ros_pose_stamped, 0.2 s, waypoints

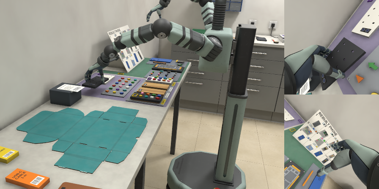R 486 -281 330, 0 0 -100, 100 0 0, 81, tips 13 -10 103, 18 89 104, 3 90 105, -11 90 102. L 651 340 62, 0 -1 -100, -100 8 0, 73, tips 13 3 105, 18 -82 105, 3 -83 105, -11 -83 102. Base. Camera 23 1685 557, 24 -90 -36, -96 -27 4
right_pose: {position: {x: 0.4860, y: -0.2808, z: 0.3297}, orientation: {x: -0.707, y: -0.707, z: 0.000, w: 0.001}}
right_gripper: {position: 0.0806}
right_thumb: {thumb_x: 0.0125, thumb_y: -0.0103, thumb_z: 0.1033}
right_index: {index_x: 0.0178, index_y: 0.0890, index_z: 0.1043}
right_middle: {middle_x: 0.0033, middle_y: 0.0896, middle_z: 0.1053}
right_ring: {ring_x: -0.0106, ring_y: 0.0899, ring_z: 0.1022}
left_pose: {position: {x: 0.6507, y: 0.3399, z: 0.0618}, orientation: {x: 0.677, y: -0.736, z: 0.006, w: 0.005}}
left_gripper: {position: 0.0729}
left_thumb: {thumb_x: 0.0132, thumb_y: 0.0032, thumb_z: 0.1050}
left_index: {index_x: 0.0178, index_y: -0.0820, index_z: 0.1053}
left_middle: {middle_x: 0.0034, middle_y: -0.0826, middle_z: 0.1052}
left_ring: {ring_x: -0.0107, ring_y: -0.0826, ring_z: 0.1023}
base: {forward: 0.0000, left: 0.0000, turn_left: 0.000}

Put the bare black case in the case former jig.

right_pose: {position: {x: 0.4864, y: -0.2800, z: 0.3297}, orientation: {x: -0.707, y: -0.707, z: 0.000, w: 0.001}}
left_pose: {position: {x: 0.6206, y: 0.3319, z: 0.0631}, orientation: {x: 0.616, y: -0.787, z: 0.005, w: 0.006}}
left_gripper: {position: 0.0580}
left_thumb: {thumb_x: 0.0132, thumb_y: -0.0195, thumb_z: 0.1062}
left_index: {index_x: 0.0177, index_y: -0.0692, index_z: 0.1069}
left_middle: {middle_x: 0.0034, middle_y: -0.0770, middle_z: 0.1057}
left_ring: {ring_x: -0.0106, ring_y: -0.0786, ring_z: 0.1028}
base: {forward: 0.0000, left: 0.0001, turn_left: 0.000}
